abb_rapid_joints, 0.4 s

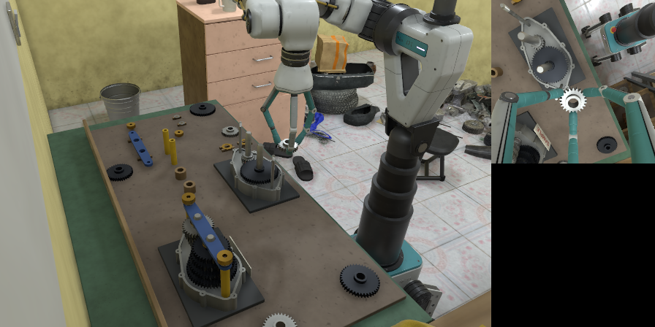R joints 111 15 -94 91 -73 89 127, 460 86 1030, 0 1 -100, -63 78 1, 40, tips 0 -25 198, 22 13 198, -25 14 199. Torso joints 315. Base. Camera 870 830 1563, -31 -76 -57, -93 37 1
MoveAbsJ [110.9,14.7,-94.3,91.3,-73.4,89.4,126.9], vmax, fine, tool0;
g_MoveTo 39.8;
Set_thumb [0.0,-25.0,197.8];
Set_index [21.8,12.9,198.4];
Set_middle [-24.6,14.3,199.1];
Set_torso [315.3];
Set_base [0.0,0.0,0.0];

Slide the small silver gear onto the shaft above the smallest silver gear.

MoveAbsJ [111.8,28.4,-96.4,94.5,-74.0,91.1,119.1], vmax, fine, tool0;
g_MoveTo 25.1;
Set_thumb [0.0,-7.4,192.8];
Set_index [-4.5,0.3,188.6];
Set_middle [4.4,-1.9,188.9];
